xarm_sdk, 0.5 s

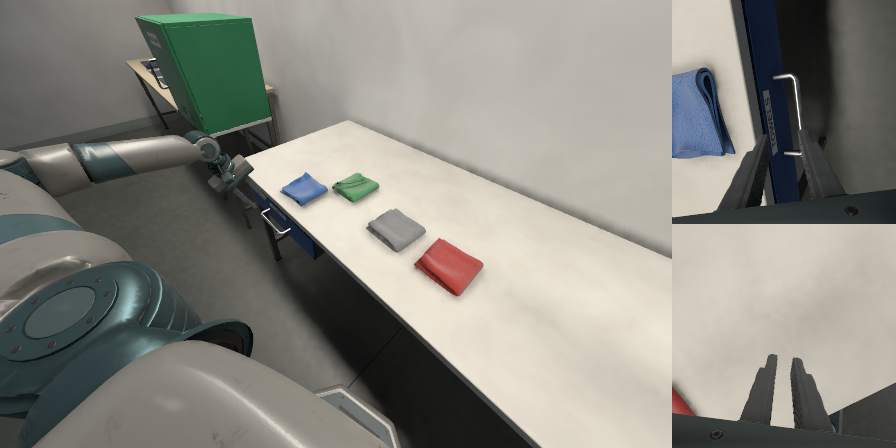R 527 -402 1002, 0 0 -100, -82 -58 0, 18. L 501 618 839, 36 -10 -93, -89 25 -37, 36. Base. Head 32 46. Camera 122 44 1366, 59 37 -72, 53 -85 0
right.set_servo_cartesian([527.2, -401.8, 1001.6, 180.0, 0.1, -54.7])
right.set_gripper_position(118)
left.set_servo_cartesian([500.8, 617.6, 839.1, -158.0, -0.2, -105.5])
left.set_gripper_position(240)
base.move(0.0, 0.0, 0.0)
head.move(32.0, 45.9)

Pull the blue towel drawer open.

right.set_servo_cartesian([526.9, -401.7, 1001.8, 180.1, 0.2, -54.7])
left.set_servo_cartesian([503.0, 616.4, 793.2, -158.1, -0.2, -105.5])
